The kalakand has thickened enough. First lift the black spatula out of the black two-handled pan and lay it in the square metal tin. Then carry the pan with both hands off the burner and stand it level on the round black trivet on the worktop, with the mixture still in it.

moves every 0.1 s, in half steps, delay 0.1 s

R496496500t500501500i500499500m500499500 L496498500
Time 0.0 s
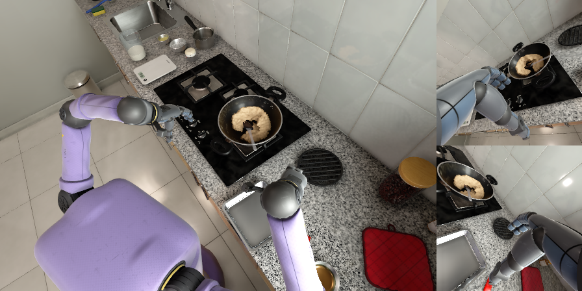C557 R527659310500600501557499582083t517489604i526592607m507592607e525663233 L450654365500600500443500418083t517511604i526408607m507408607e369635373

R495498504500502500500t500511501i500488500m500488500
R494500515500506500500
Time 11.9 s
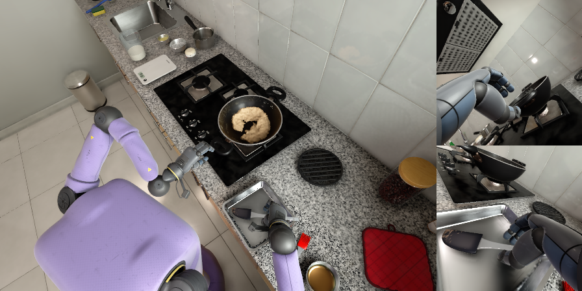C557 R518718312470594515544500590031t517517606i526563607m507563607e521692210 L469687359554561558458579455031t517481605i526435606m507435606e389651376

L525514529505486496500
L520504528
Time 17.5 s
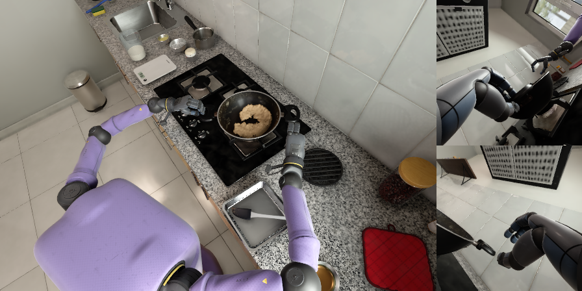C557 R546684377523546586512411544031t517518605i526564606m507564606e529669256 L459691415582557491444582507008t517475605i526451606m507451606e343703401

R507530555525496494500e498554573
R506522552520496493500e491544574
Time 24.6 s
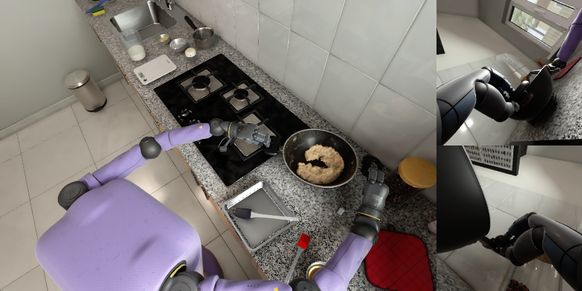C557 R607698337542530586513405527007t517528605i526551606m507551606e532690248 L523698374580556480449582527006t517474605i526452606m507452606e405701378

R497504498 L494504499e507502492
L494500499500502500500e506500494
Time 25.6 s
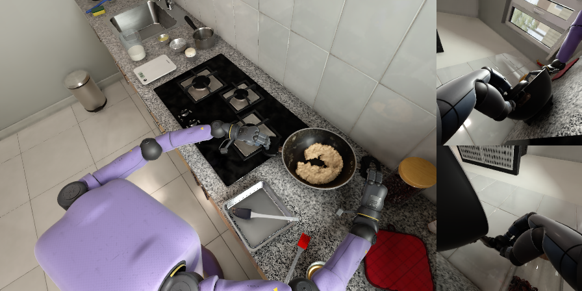C557 R607699337541529586513404526007t517528605i526551606m507551606e532691248 L523700373580556479450582526000t514467603i526456605m507456605e405701377

Rt500499500i500501500m500501500 Lt500500499i500499500m500499500
Rt500498500i500502500m500502500 Lt500502500i500497500m500497500
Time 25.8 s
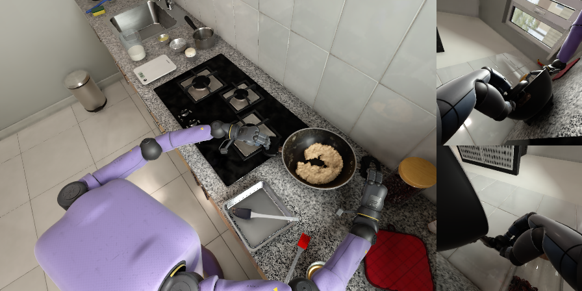C557 R607699337541529586513404526008t518528605i526551606m507551606e532691248 L523700373580556479450583525000t514468603i526455605m507455605e405701378

Rt500496500i500504500m500504500 Lt500503500i500496500m500496500
R499500497t499489500i500511500m500511500 Lt501512501i500486500m500486500
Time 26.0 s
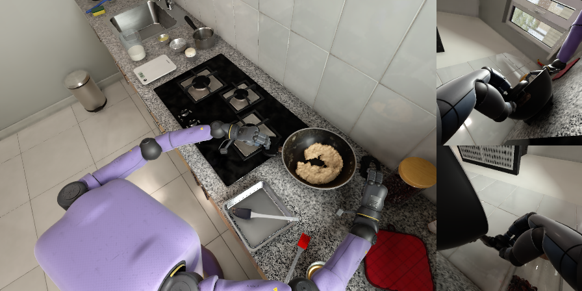C557 R607700337541530586513405527012t518526605i526554606m507554606e532691248 L523700373580556479449582526002t514470603i526453605m507453605e405701378

Rt499484500i500518500m500516500 Lt502523502i500476500m500478500
Rt499488500i500518499m500517499 Lt503525501i500481501m500482501
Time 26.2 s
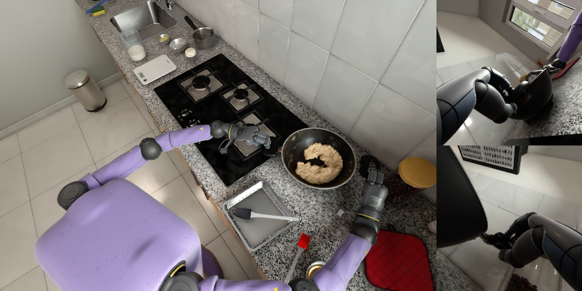C557 R608700337541530586513405527024t517521605i526560606m507560606e532691248 L523700373580556479449582526016t515476604i526445606m507445606e405701378

Ri500508500m500507500 Lt502511501i500490501
Ri500500501m500500501 Lt501500500
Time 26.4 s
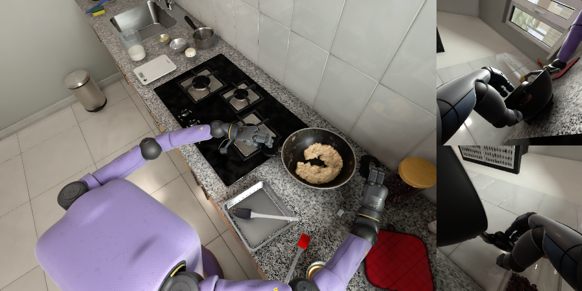C557 R608700337541531586513405528044t517513605i526572606m507572606e532691248 L523700373580556479449582526045t516492605i526432606m507432606e405701378

Ri500497500m500497500
R494494494i500498500m500498500 L490496501
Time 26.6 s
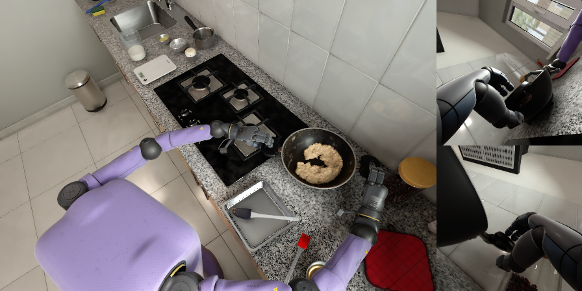C557 R608700337541531586513405528044t516511605i526571607m507571607e532691248 L523700373580556479449582526045t517491605i526431607m507431607e405701378

R490494485 L480494502
R482492471 L466492506
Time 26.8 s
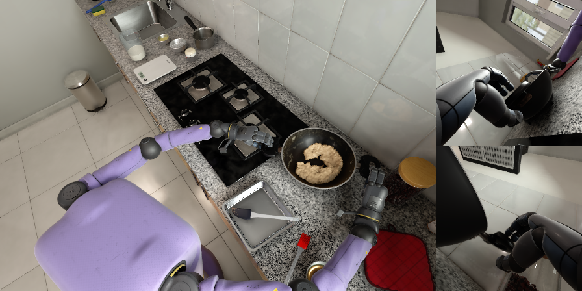C557 R607700336542531586513405528043t516511605i526569606m507569606e532691247 L522700374580556479449582526043t517489605i526431607m507431607e404701379

R473488459 L452490511e457494537
R472474453 L444476511
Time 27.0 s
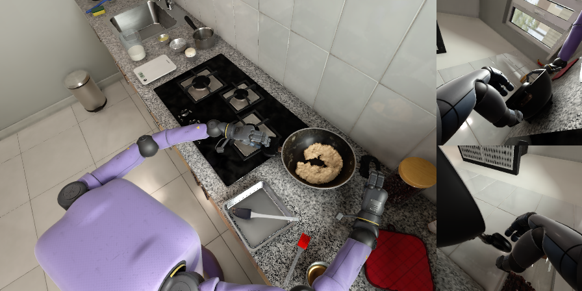C557 R606700332542531586513405528043t516511605i526569606m507569606e532691243 L518699375580556479449582526043t517489605i526431607m507431607e401701382

R474458454 L447458510
R478448459 L454448510
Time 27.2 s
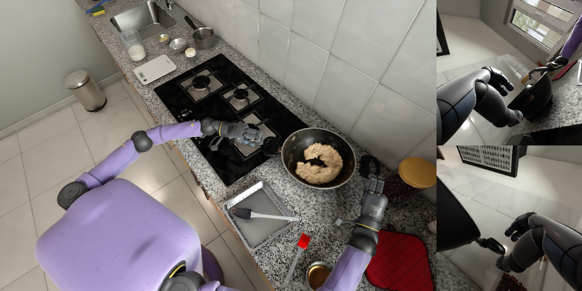C557 R603696327542531586513405528043t516511605i526569606m507569606e531690236 L513696376580556479449582526043t517489605i526431607m507431607e395699387

R481444465 L460444509
R483450474 L468452507
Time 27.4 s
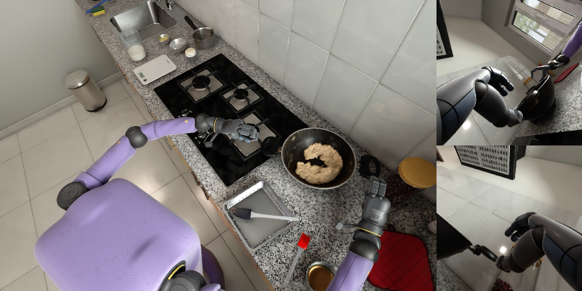C557 R601691323542531586513405528043t516511605i526569606m507569606e529689229 L508691377580556480449582526043t517489605i526431607m507431607e390696390

R487464483 L477464503
R493480491 L487480502
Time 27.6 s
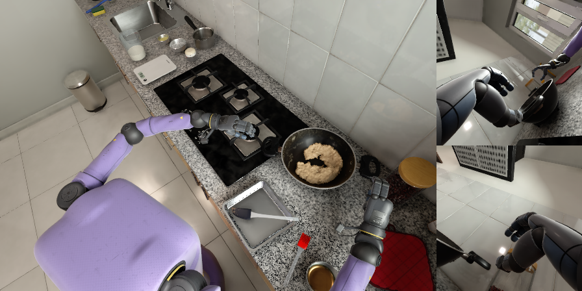C557 R600686320542531586513405528043t516511605i526569606m507569606e528688225 L505686378580556479449582526043t517489605i526431607m507431607e387692392

hold
R497496498
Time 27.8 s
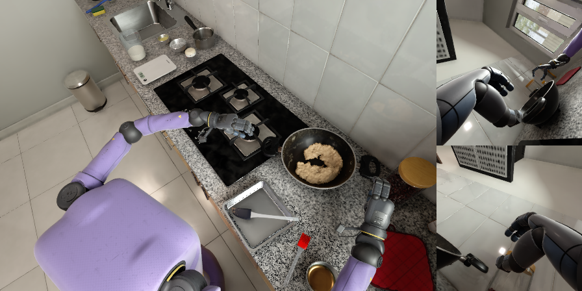C557 R599685320542531586513405528043t516511605i526569606m507569606e528688224 L505685378580556479449582526043t517489605i526431607m507431607e386690393

hold
hold
hold
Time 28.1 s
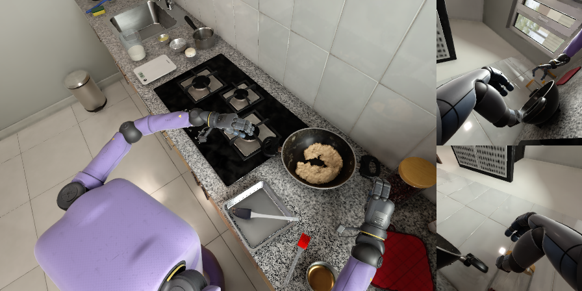C557 R599685320542531586513405528043t516511605i526569606m507569606e528688224 L505685378580556479449582526043t517489605i526431607m507431607e386690393

R496496500
R495494501
R495494501
hold
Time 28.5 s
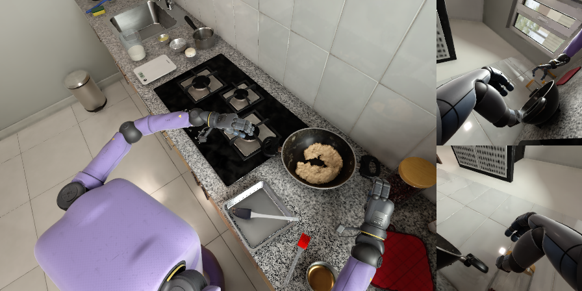C557 R599685320542531586513405528043t516511605i526569606m507569606e528688224 L505685378580556479449582526043t517489605i526431607m507431607e386690393

hold
hold
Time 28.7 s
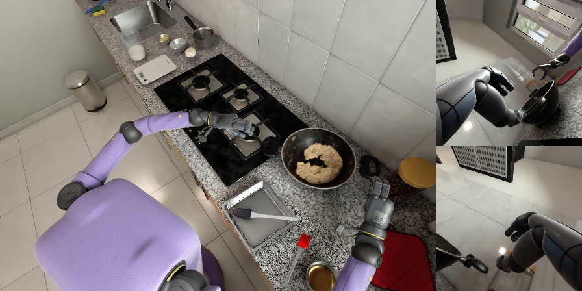C557 R599685320542531586513405528043t516511605i526569606m507569606e528688224 L505685378580556479449582526043t517489605i526431607m507431607e386690393

hold
hold
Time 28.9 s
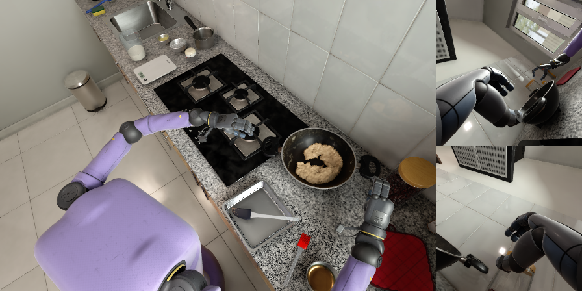C557 R599685320542531586513405528043t516511605i526569606m507569606e528688224 L505685378580556479449582526043t517489605i526431607m507431607e386690393

hold
hold
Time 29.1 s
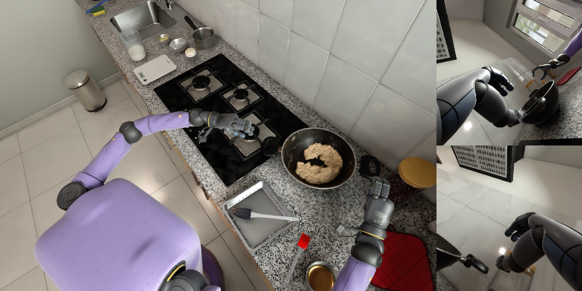C557 R599685320542531586513405528043t516511605i526569606m507569606e528688224 L505685378580556479449582526043t517489605i526431607m507431607e386690393

hold
hold
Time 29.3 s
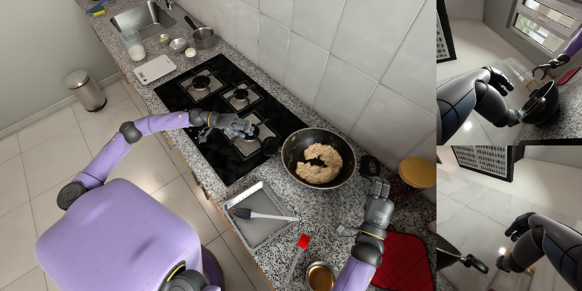C557 R599685320542531586513405528043t516511605i526569606m507569606e528688224 L505685378580556479449582526043t517489605i526431607m507431607e386690393

done
